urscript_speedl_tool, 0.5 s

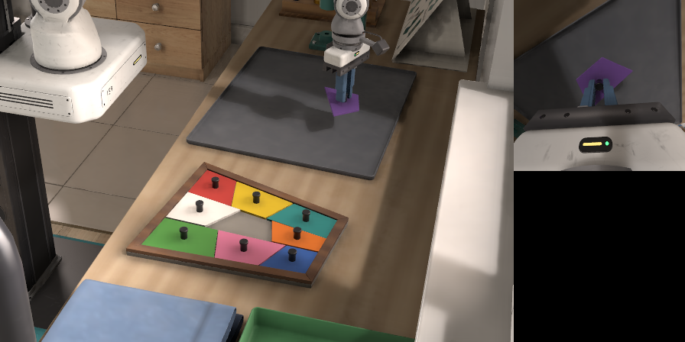R 206 898 1636, 1 100 1, -64 1 -77, 14. Base. Camera 984, 1 56 83, 100 -1 0

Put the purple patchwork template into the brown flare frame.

speedl(in_tool([0.043, 0.280, 0.000, 0.00, 0.00, -0.75]), a=5)
rq_move(254)
set_base([0.000, 0.000, 0.000])
